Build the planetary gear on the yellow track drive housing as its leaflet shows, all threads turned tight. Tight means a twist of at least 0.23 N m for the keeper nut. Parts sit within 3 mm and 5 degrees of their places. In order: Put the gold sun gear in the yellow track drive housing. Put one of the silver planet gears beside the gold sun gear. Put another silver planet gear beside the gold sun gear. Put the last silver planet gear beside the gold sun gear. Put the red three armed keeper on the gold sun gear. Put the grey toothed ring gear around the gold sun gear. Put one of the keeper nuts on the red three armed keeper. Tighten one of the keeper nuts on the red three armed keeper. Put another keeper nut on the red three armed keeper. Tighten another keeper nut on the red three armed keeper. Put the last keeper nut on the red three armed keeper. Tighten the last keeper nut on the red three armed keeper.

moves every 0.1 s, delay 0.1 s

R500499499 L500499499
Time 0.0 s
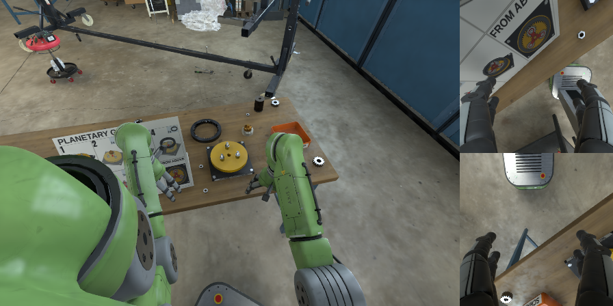C551 R533661333500600500410500544126t518426647i518574647m482574647r482426647e544614258 L436661342500600500590500456126t518574647i518426647m482426647r482574647e458622272 E526551

hold
hold
R501500498 L501499498
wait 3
B500500502
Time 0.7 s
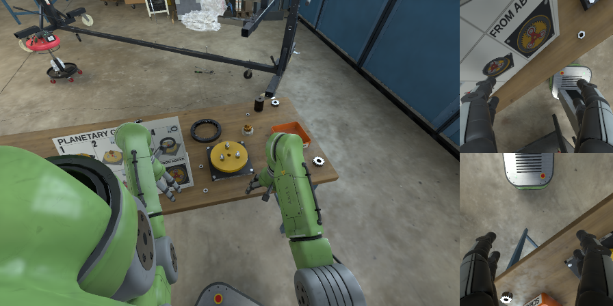C551 R534661333500600500410500544126t518426647i518574647m482574647r482426647e544614258 L436661342500600500590500456126t518574647i518426647m482426647r482574647e458622272 E526551

B501498508
B503496517
B505493526
B507492535
B508490543
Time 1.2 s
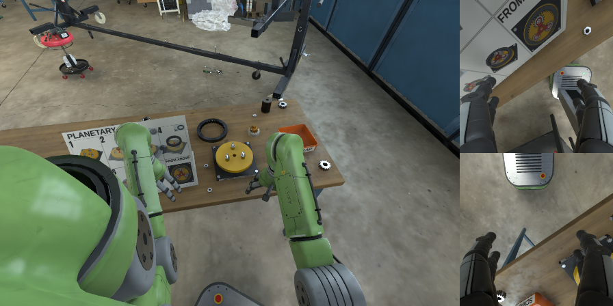C551 R534661333500600500410500544126t518426647i518574647m482574647r482426647e545614258 L436661342500600500590500456126t518574647i518426647m482426647r482574647e459622273 E526551

B510488551
B511486559
B513485565
B514484571
B515483575
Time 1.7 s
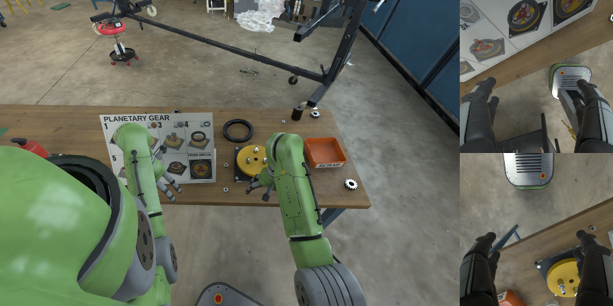C551 R534661333500600500410500544126t518426647i518574647m482574647r482426647e544614257 L436661342500600500590500456126t518574647i518426647m482426647r482574647e459622273 E526551

B515482580
B516481582
B516481584
L500499499 B516481585
B516481585
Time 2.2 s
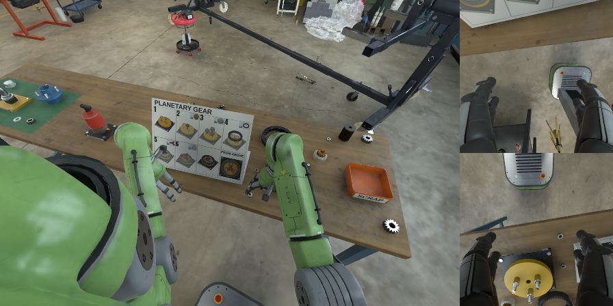C551 R533661333500600500410500544126t518426647i518574647m482574647r482426647e544614257 L436661342500600500590500456126t518574647i518426647m482426647r482574647e459622273 E526551

B517480584
Le500508501 B516481581
B515482578
B514483574
B514484569
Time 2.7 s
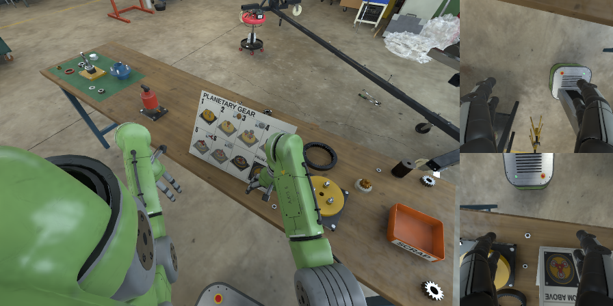C551 R533661333500600500410500544126t518426647i518574647m482574647r482426647e544614257 L435661342500600500590500456126t518574647i518426647m482426647r482574647e458623273 E526551

B512486563
B511487557
B509489549
B508490541
B506492532
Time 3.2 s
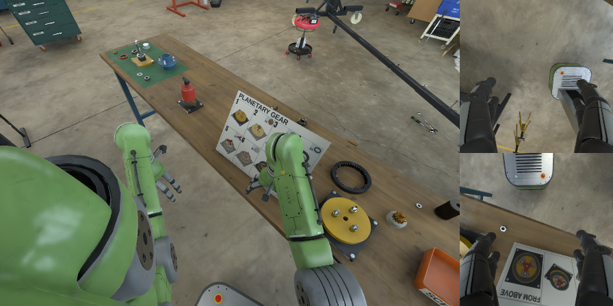C551 R533661333500600500410500544126t518426647i518574647m482574647r482426647e544614258 L435661342500600500590500456126t518574647i518426647m482426647r482574647e458623273 E526551

B504494524
B502497515
hold
hold
hold
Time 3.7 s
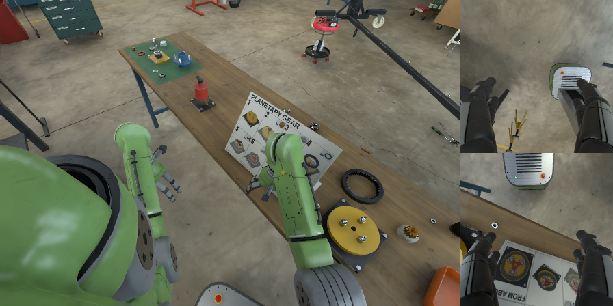C551 R533661333500600500410500544126t518426647i518574647m482574647r482426647e544614258 L435661342500600500590500456126t518574647i518426647m482426647r482574647e458623272 E526551

hold
hold
E497500
E479501
E449502
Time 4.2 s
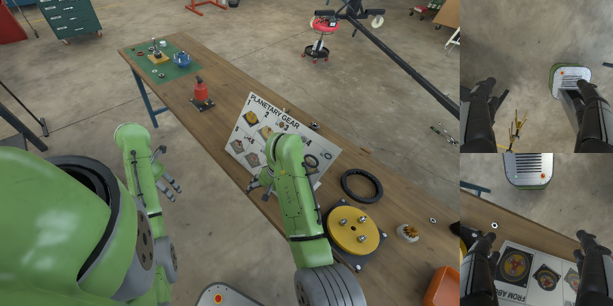C551 R532661334500600500409500542126t518426647i518574647m482574647r482426647e544614259 L434661341500600500591500458126t518574647i518426647m482426647r482574647e457623272 E525551

E415503
E389504
E381505
E392504
E422503
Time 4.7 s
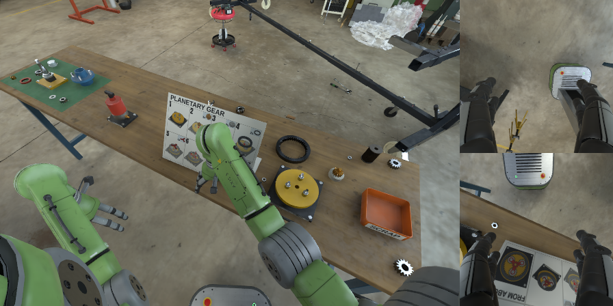C552 R477661336500600500400500492126t518426647i518574647m482574647r482426647e525614278 L388661294500600500600500508126t518574647i518426647m482426647r482574647e443622246 E496552

hold
hold
hold
hold
hold
hold
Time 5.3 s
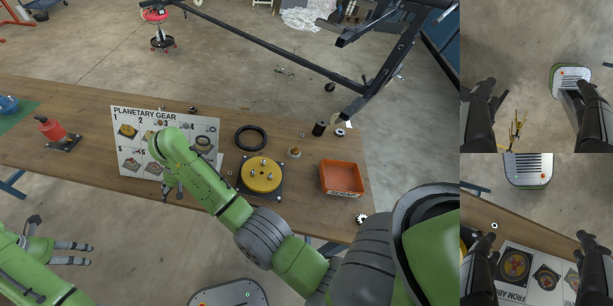C552 R461661332500600500403500477126t518426647i518574647m482574647r482426647e517613281 L380661276500600500597500523126t518574647i518426647m482426647r482574647e442622237 E487553

hold
R509499504500496500500t500505500i500495500m500495500r500505500
R518500509500491500500t500511500i500489500m500489500r500511500
R527500514500486500500t500512500i500489500m500489500r500511500
R532500517500484500500t500510499i500489499m500489499r500511499
R535500519500482500500t500507500i500489500m500489500r500511500
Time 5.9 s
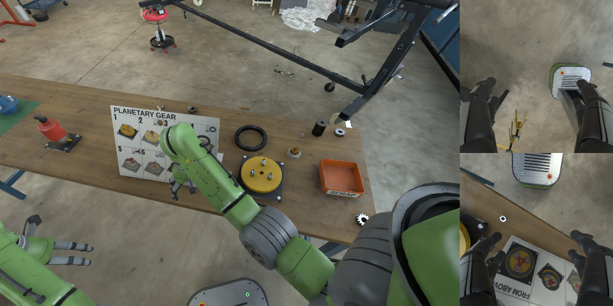C552 R471661337500600500408500460107t518439647i518561647m482561647r482439647e522613282 L380661276500600500597500523126t518574647i518426647m482426647r482574647e442622237 E487553

R535501519500481500500t500505500i500489500m500489500r500511500
R535500519500481500500t500505500i500488500m500488500r500512500
R535500519501482500500t500506500i500489500m500489500r500511500
R536500519501482499500t500507500i500489500m500489500r500511500
R536501519500481499500t500508500i500488500m500488500r500512500
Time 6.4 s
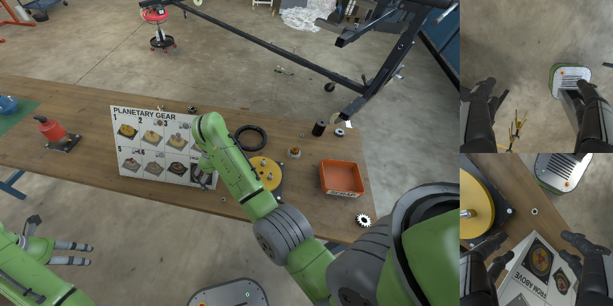C552 R489662348500600500427500431081t518448647i518545647m482545647r482455647e529612283 L380661276500600500597500523126t518574647i518426647m482426647r482574647e442622237 E487553

R535501519500481500500t500509500i500488500m500488500r500512500
R535500520501481500500t500509500i500488500m500488500r500512500
R536500520501482499500t500509500i500488500m500488500r500512500e509492508
R536500519500482499500t500510500i500488500m500488500r500512500e509491509 Le500500500
R535500519500481500500t500512500i500488500m500488500r500512500
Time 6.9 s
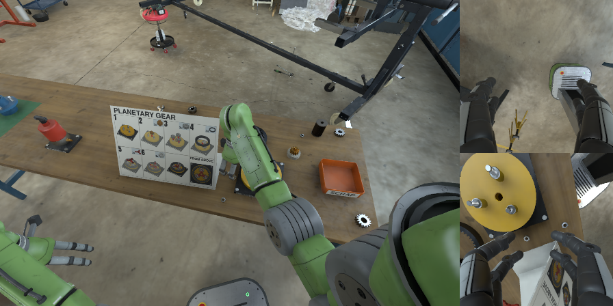C552 R507663359500600499455499411050t518462647i518528647m482528647r482472647e534609287 L380662276500600500597500523126t518574647i518426647m482426647r482574647e442623237 E487553

R535501519501481500500t500512500i500494500m500494500r500506500
R535500520501481500500t500512500i500495500m500495500r500505500
R536500519501481499500t500506500
R536500519501481499500t500506498i500487496m500487496r500513496
R535500519500482500500t500502500i500499500m500499500r500501500
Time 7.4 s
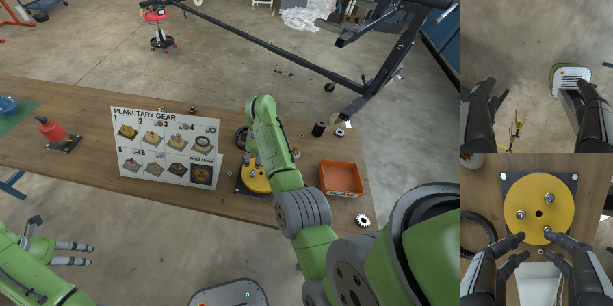C552 R525664369500600500488500401026t518476646i518518646m482518646r482482646e539606294 L380662276500600500597500523126t518574647i518426647m482426647r482574647e442623237 E487553

R535500519500482500500t500504499i500496499m500496499r500504499
R535500519501481500500t500511497i500489496m500489496r500511496
R535500519501481500500t500503501i500504501m500504501r500496501
R535500519501481499500t500500501e512497519
R535500519501481499500e513498519
